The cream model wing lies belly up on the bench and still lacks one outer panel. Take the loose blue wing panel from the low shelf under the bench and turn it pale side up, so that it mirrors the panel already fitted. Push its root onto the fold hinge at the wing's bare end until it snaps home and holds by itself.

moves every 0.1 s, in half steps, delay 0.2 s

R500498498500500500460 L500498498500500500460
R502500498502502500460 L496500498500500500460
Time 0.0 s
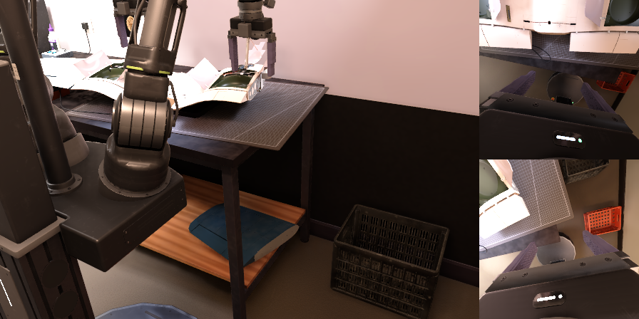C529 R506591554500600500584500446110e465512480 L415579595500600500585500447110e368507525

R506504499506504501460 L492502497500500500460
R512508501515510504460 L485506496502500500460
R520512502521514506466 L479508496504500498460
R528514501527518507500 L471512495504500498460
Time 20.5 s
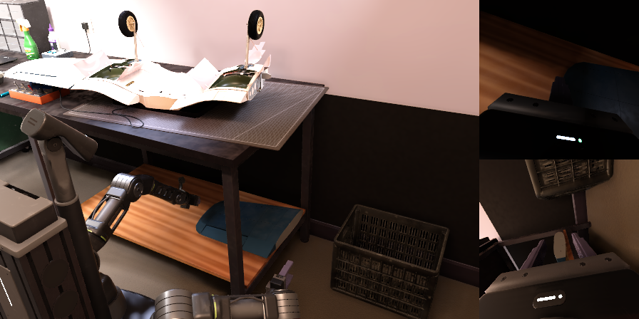C529 R538807579547500588500600499062e519740468 L436792684531560574592500462000e391702572

L506532515
L505514506
L504504500502500500500
hold
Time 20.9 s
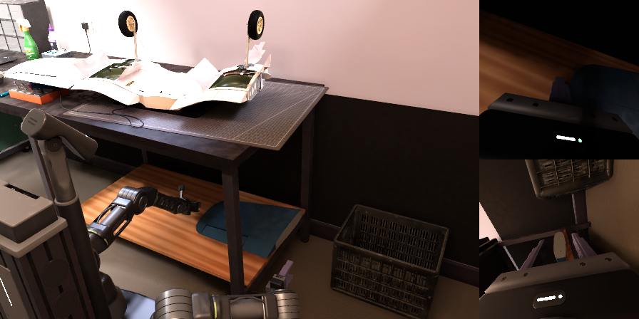C529 R538807579547500588500600500062e519740468 L437801690531555577593500463000e392713574

hold
L500498498
hold
L500502498
L502510498
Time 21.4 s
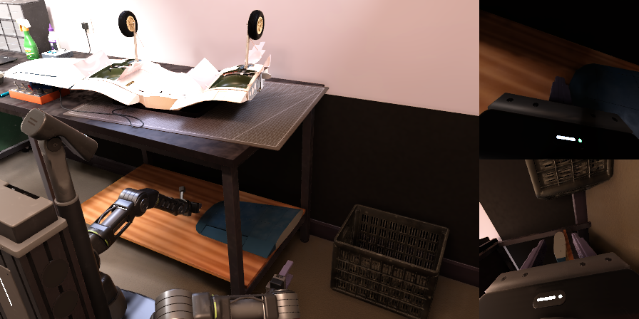C529 R538807579547500588500600500062e519740468 L437802690531555578593500463000e393713573

L506520497
L507528495
L513528490500502498500
L521518488502504498500
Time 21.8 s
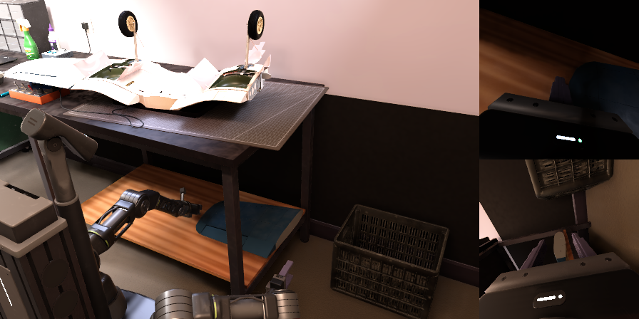C529 R538807579547500588500600500062e519740468 L438805690531555578593500463000e394717573

L528508485502504500500
L541508475498506500500
R500500500 L553508468498508500500
L560508465498510500500
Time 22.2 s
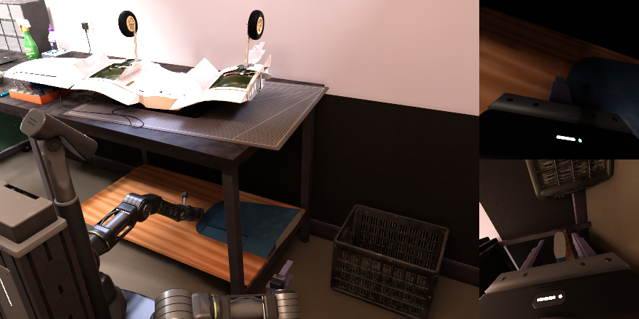C529 R538807579547500588500600500062e519740469 L441808688533554578592500461000e396718572

L564508462498512498500
L562508463496510498500
R500498500 L562508463496510498500
L562508463498512498500
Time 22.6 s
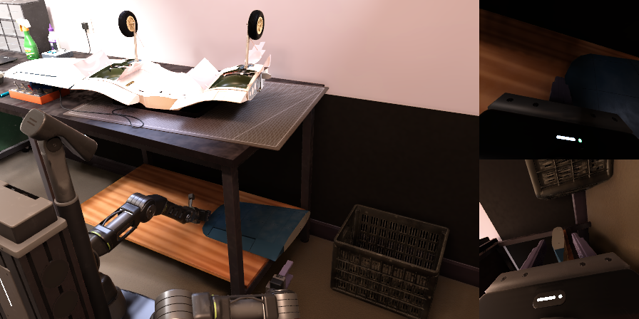C529 R538807579548500588500600500062e519740469 L451808682537554576590501456000e401717569

L553508468498510498500
L547508470498508498500
L539508475498506498500
L534508480
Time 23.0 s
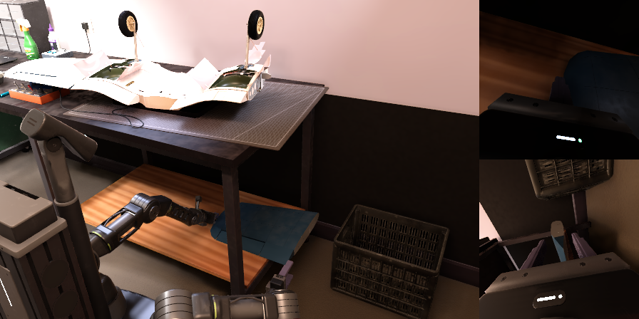C529 R538807579547500588500600500062e519740469 L460808676541554574587501451000e405716567

L523506487
L507500495
L494490503
L485474508498500498500
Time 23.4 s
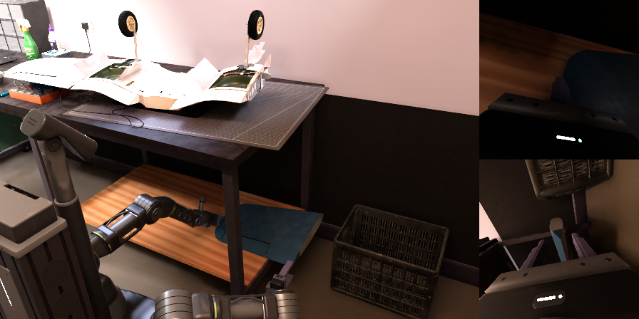C529 R538807579548500588500600500062e519740468 L464808674541554573587501450000e406716567

R500496498 L481466508500498498500
R498498500 L485470506500498498500
L490482503
hold
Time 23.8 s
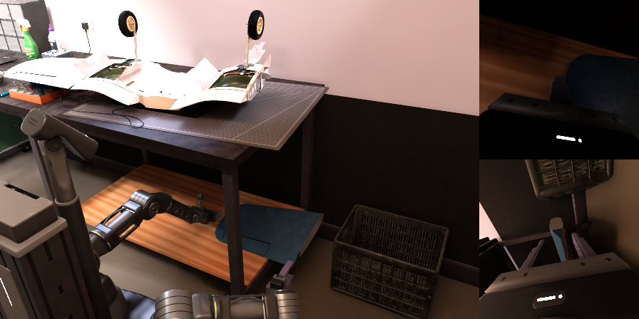C529 R539807578547500588500600500062e519740468 L461803675542554573587500450000e403711568

R502498498 L502496500
hold
hold
hold
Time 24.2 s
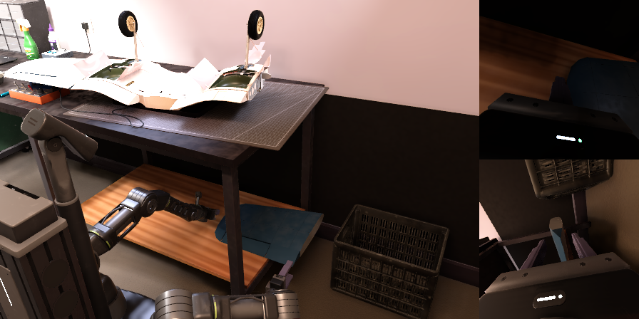C529 R538807579547500588500600500062e519740468 L461801676542554573587499451000e402710568

hold
R500498500
hold
L500498498
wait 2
R497496508 L491494493498500502500
R496496521 L480486484496500502500
R498494532502500500500 L462476470494500503500
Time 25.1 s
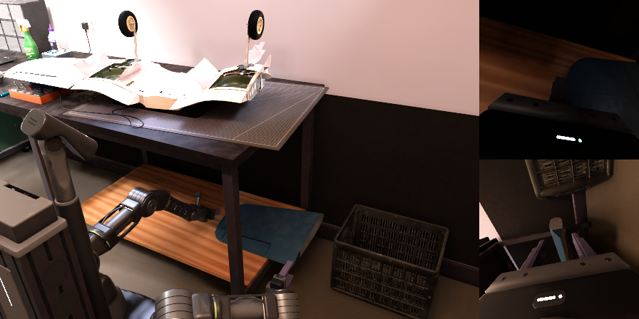C529 R538807579548500588500600500062e519740469 L460801675542555573587500451000e402709568

R499492542502502500500 L447470458491500505500
R503494544 L434462447487500508500
R509496541 L425456440487500508500
R516498536 L420454437485502508500
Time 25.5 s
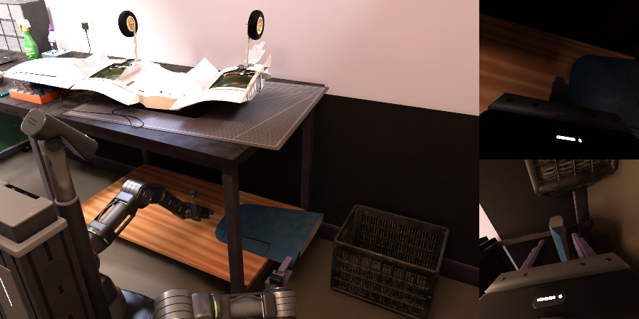C529 R538806587548499588500600501062e516742475 L451796668540560570587500451000e396692566

R518498536 L420454437485502510500
R518496536 L420454437485500510500
R520498536 L418454435485500508500
R520498534 L418454437485502508500
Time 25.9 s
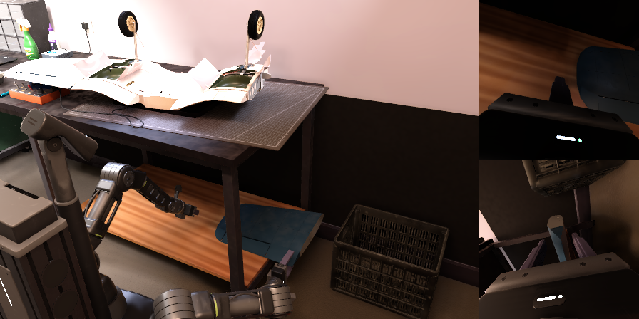C529 R542806596548499588501600501062e514744480 L433786654536569563587500450000e382673560

R520498532498500502460 L418454437485502510500
R513498527498500502460 L418454437485500510500
R510498517500500500460 L418452437483500510500
R505498507500500500460 L418452435483500510500
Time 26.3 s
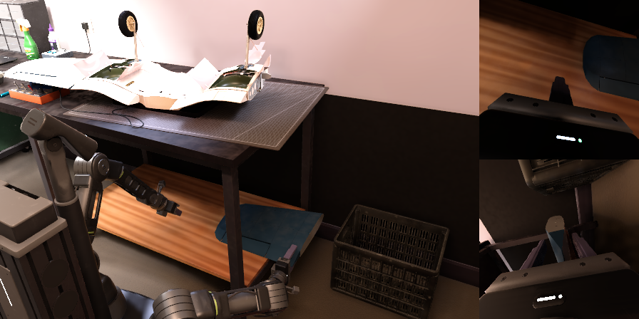C529 R546806603548500588500600500060e511746485 L415776640532577555586500450000e365660549

R500500502500500500460 L416454435485500510500
R498500500500500500490 L418454435485502508500
R498500498500500500490 L418452437485502508500
R498500498500500500490 L418452437485500510500
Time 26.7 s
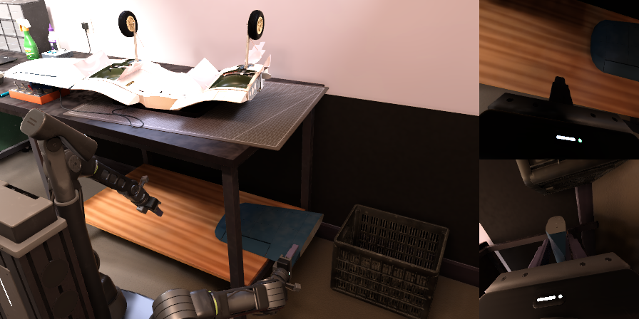C529 R547806605548499588500600501040e510746486 L397765626526585546586501449000e349652535

L418452435485500510500
L416452435483500510500
L416452435483500510500
L416452435485500510500
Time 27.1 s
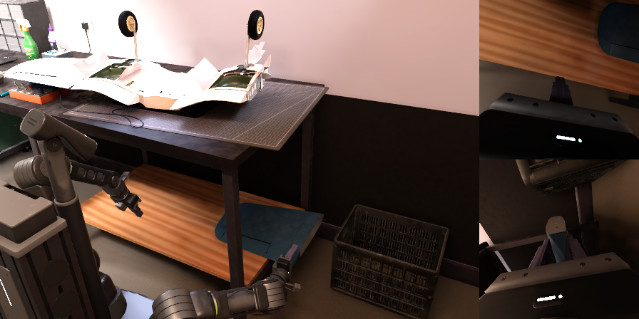C529 R547806605548500588499600501040e510746486 L379755612521591537586501449000e337650517

L418452437485500508500
L427458444485502508500e486504445
L436464453487500508500
L454472465491500505500
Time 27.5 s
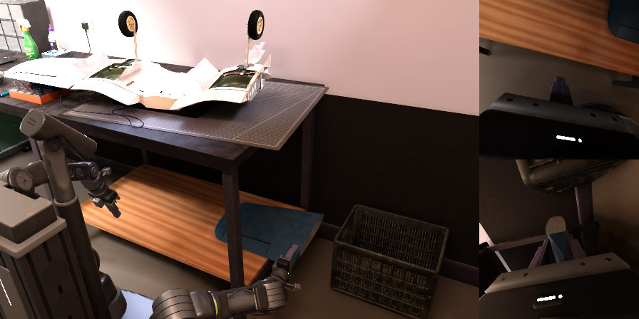C529 R547806605548500588500600501040e510746486 L362745598516595527586500448000e330651502

L471482477494500505500
L487492489496500502500
L496496496
hold
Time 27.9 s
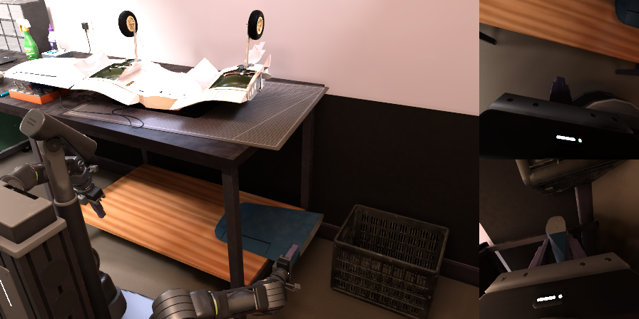C529 R547806605548500588499600501040e510746486 L353740592512597522585501448000e329652497

hold
R500494500
R502488498498498498500
R506470495496494498500
R511452491496490496500
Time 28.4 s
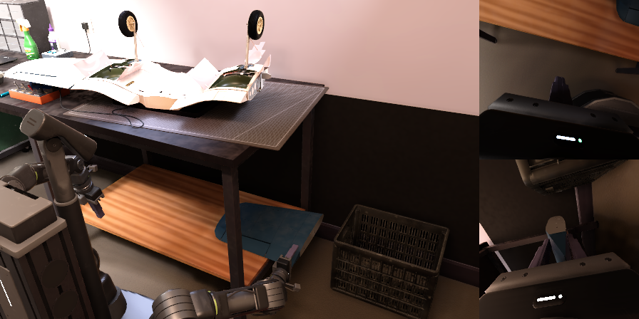C529 R547806605548500588500600500040e510745486 L353740591512597521585500448000e329652497

R517434488495488494500
R520426486493486495500
R522422483489486493500
R520428484489486491500e520428463
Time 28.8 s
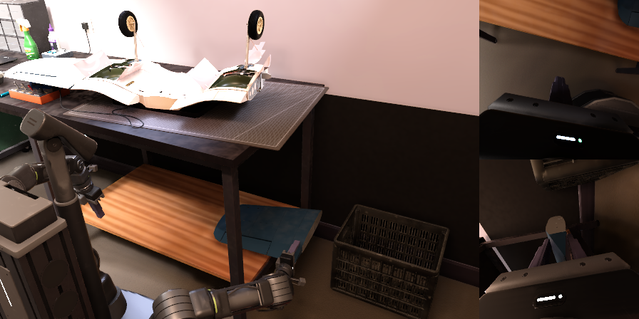C529 R550795603541504591504600494040e517730480 L353740591512597521585500448000e329652497

R515444488493490493500
R511464491495494494500
R504480496
hold
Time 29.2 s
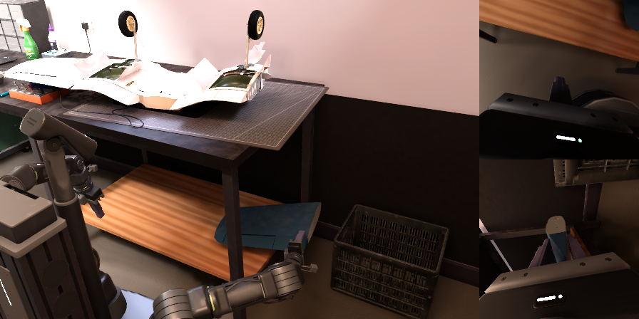C529 R554782599532511594511598485040e519717474 L353740591512597521585500448000e329651497

hold
hold
R500496500504498502500
L498498500
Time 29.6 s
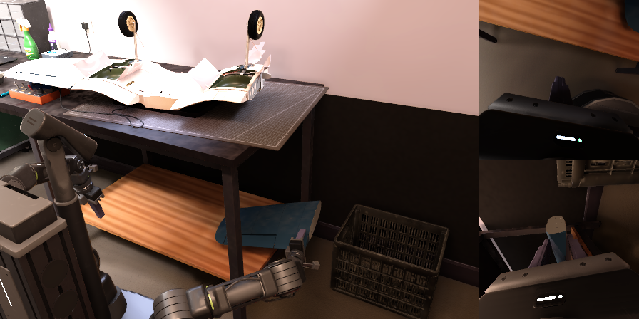C529 R554781599532511594512598484040e520716474 L353740591512597521585500448000e329651497

R500490500e500494500 L498492500e500494500
R500480500e500482502 L500482498e500484500
R500472500e500476500 L500474498e500474500
R500466500e500470500 L500468500e500466502
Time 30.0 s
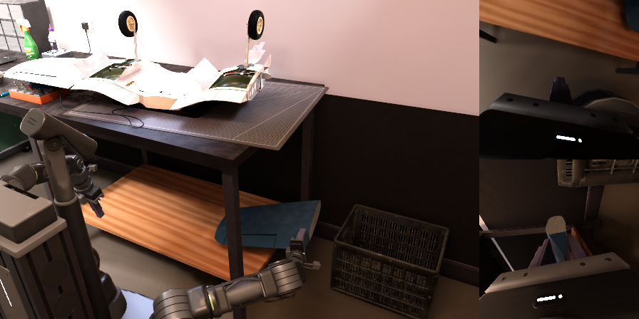C529 R554780599531511594511598485040e519715474 L353738592512597521585500448000e329650497

R498458500e500462498 L500460500e500460502
R498452498e502456498 L500454500e500458500
R500446498e502452496 L500448498e500460498
R500448500e502456496 L500450498e500460498
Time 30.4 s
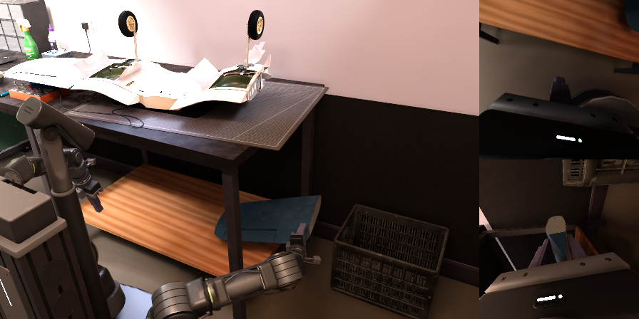C529 R554771599531511594511598485040e519706474 L353730592512597521585500448000e329641497

R500454500e500460498 L498456498e500460500
R500458500e500462500 L498460500e500460502
R500456500e500462498 L500460500e500460502
R500460500e502464498 L500462498e500460502
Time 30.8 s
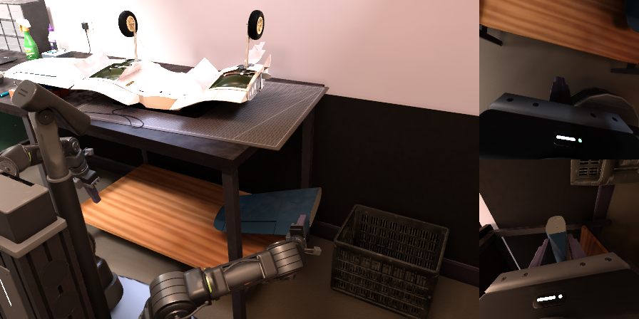C529 R554761599531511594511598485040e519696474 L353720591512597521585500448000e329633496

R500458498e500464498 L500460498e500460500
R498458498e500462498 L500460500e502460500
R498456500e500462498 L500458500e502460500
R498458500e500464500 L500460498e500460500
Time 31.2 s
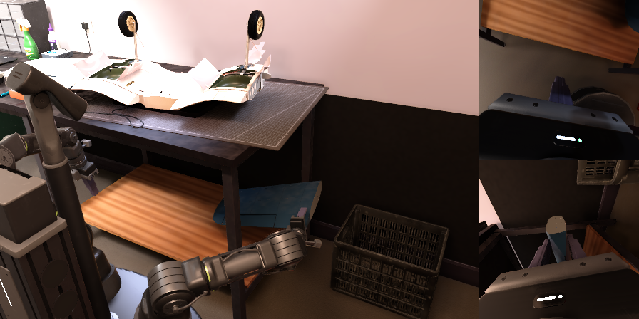C529 R554752599531511594511598485040e519687473 L353711592512597521585500448000e329624497

R500460500e500464500 L498462498e500460500
R500458500e500462498 L498458498e500460500
R500456498e502462498 L500458500e500460502
R500458498e502464498 L500462500e500460502
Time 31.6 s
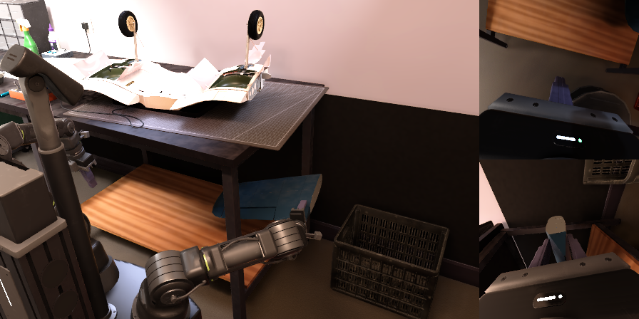C529 R554743599531511594511598485040e519678474 L353702591512597521585500448000e329615496

R500458500e500462498 L500460498e500460500
R498456500e500460500 L500456498e500460500
R498458500e500462498 L500460498e500460502
R500458500e502464498 L500462498e500460502
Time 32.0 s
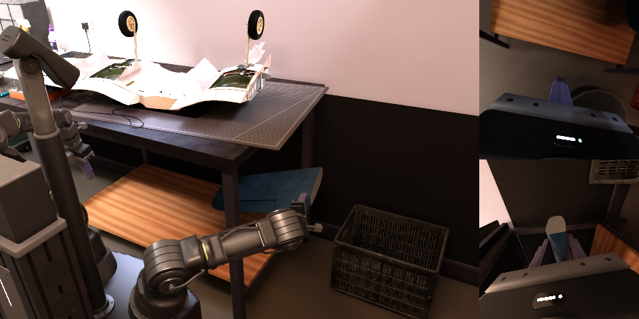C529 R554734599531511594511598485040e519669474 L353693591512597521585500448000e329606496

R500458498e502462498 L498460500e500460502
R500456498e500460498 L498458500e500460500
R498458500e500462498 L500460498e500460500
R498456500e500462498 L500458498e500460500
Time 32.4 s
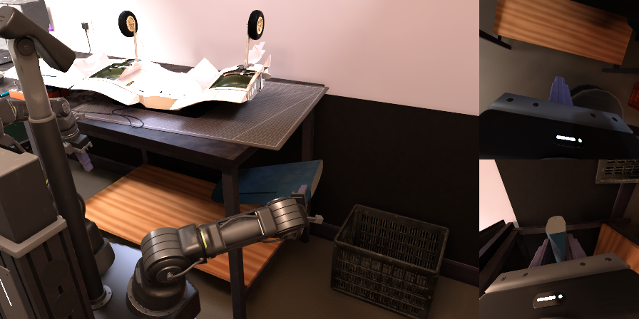C529 R554726599531511594511598485040e519660474 L353684592512597521585500448000e329597497

R500458498e502464498 L500460498e500460500
R500458498e502462498 L500460498e500460502
R500458500e500464500 L498460498e500460502
R498462500e500466500 L498464500e500460502
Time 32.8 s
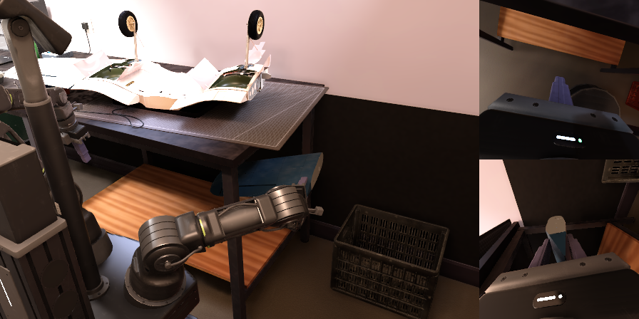C529 R554717599531511594511598485040e519651473 L353675591512597521585500448000e329588496

R498470500e500472500 L500472500e502460504
R500478498e500480500 L500480498e502470504
R500486498e500490498 L498488498e500486500
Re500498500 L498494498
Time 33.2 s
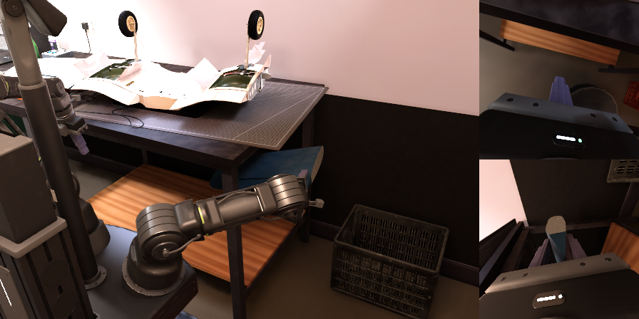C529 R554709599531511594511598485040e519645474 L353668592512597521585500448000e330580497

hold
hold
hold
hold
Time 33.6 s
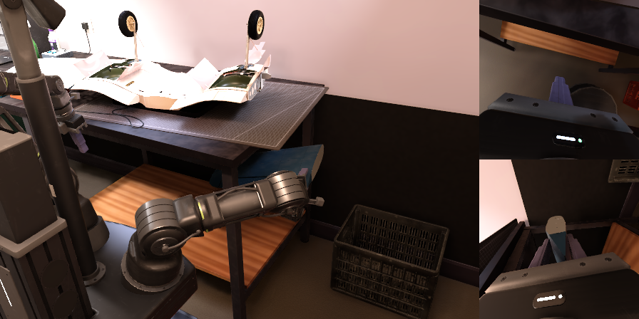C529 R554709599531511594511598485040e519644474 L353668591512597521585500448000e329579497

R502486496500498498500 L502492500
R505474493496496496500 L504488500502500500500
R511460489489494491500 L506480501504500498500
R514448484486490485500e497444478 L508470503504500498500
R518440482482486482500e495440472 L512460503506498497500
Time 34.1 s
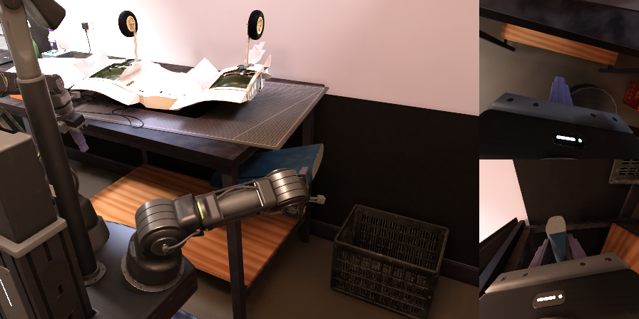C529 R555706598529514595514597482040e519638472 L354666592513597522585500448000e329579496

R522438479480486480500e491438473 L519454504508498497500
R520438480479486476500e487440477 L519450508507498495500
R518442482479486476500e486448482 L521448508507500495500
R516444484479486476500e482452486 L523446509507500495500
